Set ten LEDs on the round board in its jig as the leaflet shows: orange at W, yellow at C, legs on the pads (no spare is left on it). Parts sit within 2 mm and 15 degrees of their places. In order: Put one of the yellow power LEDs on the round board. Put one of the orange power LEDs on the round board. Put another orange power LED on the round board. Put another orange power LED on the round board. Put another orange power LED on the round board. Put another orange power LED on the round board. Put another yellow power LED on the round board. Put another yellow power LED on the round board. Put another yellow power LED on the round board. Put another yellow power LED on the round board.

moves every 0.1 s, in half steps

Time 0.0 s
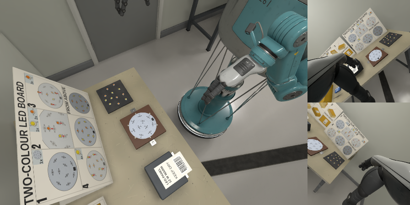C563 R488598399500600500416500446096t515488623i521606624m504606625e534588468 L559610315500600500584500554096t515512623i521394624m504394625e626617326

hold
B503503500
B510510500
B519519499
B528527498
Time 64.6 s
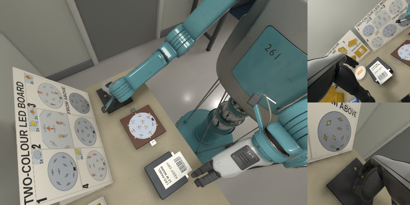C563 R460668337500600500435500576000t517536606i519555607m506543570e531607366 L545610259500600500585500553096t515512623i521394624m504394625e611617269

R544474471500470500500t501503499m500500497e523522538
R555476462500464500500m500500497
R566480457500464500500
R571486453500464500500m500501498
R574494450500464500500
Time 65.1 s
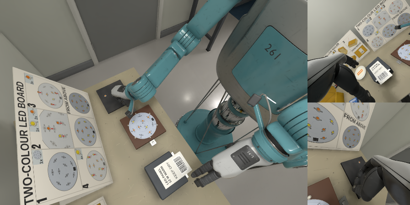C563 R475662327499600500415499553000t518536606i519555608m506544566e539613374 L545610259500600500585500553096t515512623i521394624m504394625e612617269

R574500450501464498500
R574502450499464497500
R572500451498464499500e520508513
R572500451500464500500e517506511
R570506454500462500500
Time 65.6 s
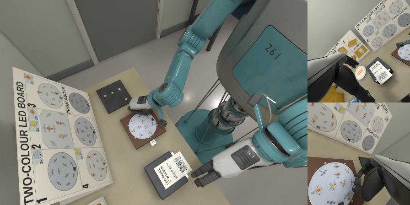C563 R495662314499600500403499522000t518536606i519555608m506544565e546617377 L545610259500600500585500553096t515512623i521394624m504394625e612617269

R562512459499462497500
R549514467499468497500
R535514475500476500500
R521510485500484500500
R509506494
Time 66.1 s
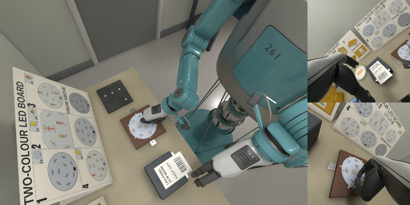C563 R507665306500600501400500496000t518536606i519555608m506544565e549618379 L545610259500600500585500553096t515512623i521394624m504394625e612617269

R503502499498498499500
hold
hold
R500506500500504500500
R500514500500506500500
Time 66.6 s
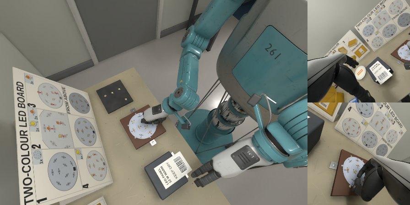C563 R507665306500600500400500496000t518536606i519555608m506544565e549618379 L545610259500600500585500553096t515512623i521394624m504394625e612617269

R502516501
R500514500
R500512500
R500510500
hold
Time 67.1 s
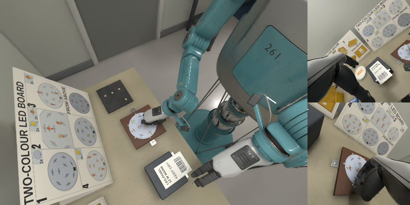C563 R507669306500600500400500498000t518536606i519555608m506544565e550618378 L545610259500600500585500553096t515512623i521394624m504394625e612617269

hold
hold
Rt500502499i500498499
Rt501500500i500499500
Rt500499500i500501500
Rt500498500i500502500
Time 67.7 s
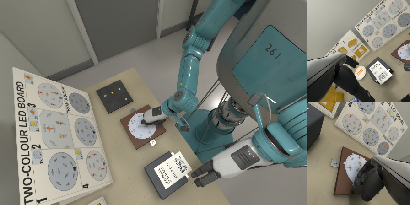C563 R507669306500600500400500498000t518536606i519555608m506544565e551618378 L545610259500600500585500553096t515512623i521394624m504394625e612617269

Rt500497500i500503500
Ri499505500m500500502
Rm500500506
Ri499503500m500500506
R500496500m500501504
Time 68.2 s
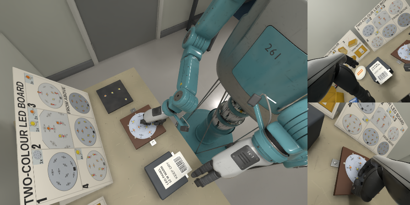C563 R507669306500600500400500498004t518533606i518561608m506544570e550618378 L545610259500600500585500553096t515512623i521394624m504394625e612617269

R500490500t499499500m500500502
R495482504500496500500m500500502
R487476513500490500500
R476474523500480500500m500500502
R467474533500470500500e458478559
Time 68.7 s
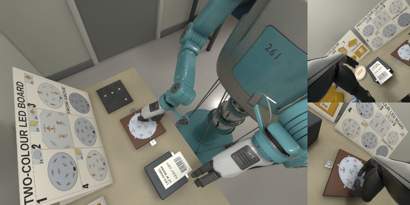C563 R504664309500600500401500487005t517533606i518561608m506544573e548617383 L545610259500600500585500553096t515512623i521394624m504394625e612617269

R456480543500464500500
R447492549500462500500m500500501
R442498553500462500500
R443500556500462500500
R442500558500462500500
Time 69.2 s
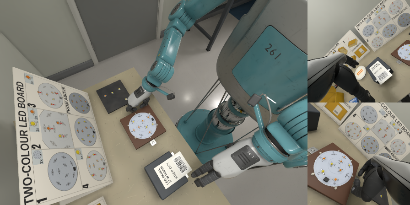C563 R490662323500600500411500454005t517533606i518561608m507544574e536607402 L545610259500600500585500553096t515512623i521394624m504394625e612617269

R440500557500462500500
R443502552498464499500
R452508545499464497500
R462512537500466500500
R470514528500474500500
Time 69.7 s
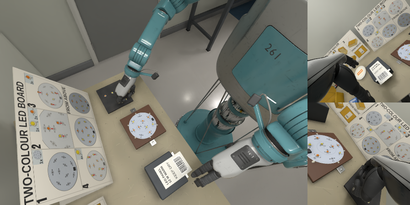C563 R477664335500600500430500428005t517533606i518561608m507544574e528594413 L545610259500600500585500553096t515512623i521394624m504394625e612617269

R481510519500484500500
hold
R499502502500498500500
hold
hold
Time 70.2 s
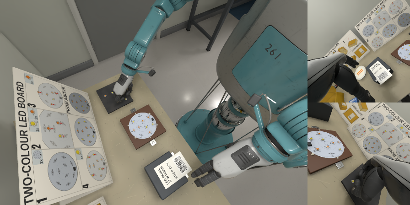C563 R475665337500600500434500425005t517533606i518561608m507544574e526592414 L545610259500600500585500553096t515512623i521394624m504394625e612617269

R500508500
R502516501
R503522499500502500500
R501522498
R500520500
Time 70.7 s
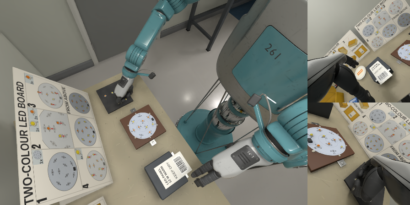C563 R475669337500600500433500425005t517533606i518561608m507544574e527594412 L545610259500600500585500553096t515512623i521394624m504394625e612617269

R500518500
R500512500
hold
hold
Rt500504500i500496500
hold
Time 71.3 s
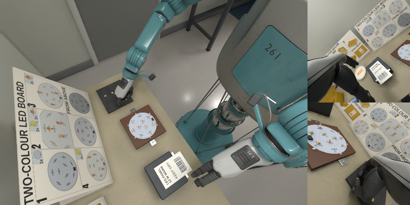C563 R475671336500600500433500425003t517534606i518559607m507544574e527595411 L545610259500600500585500553096t515512623i521394624m504394625e612617269

Ri500495500
Rt500502500i500496500
Rt500502500i500496500
Ri500496500
Rt500498500i500499500
